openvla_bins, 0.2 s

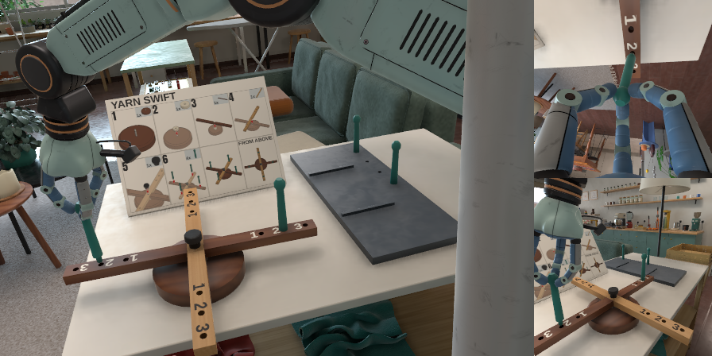R -319 49 689, -14 80 58, -41 48 -77, 17, tips 0 -17 146, 14 8 146, -14 7 146. Base. Camera 531, -9 -88 -47

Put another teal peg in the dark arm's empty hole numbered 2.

128 131 129 128 128 128 3 128 128 128 128 128 128 128 128 128 128 128 128
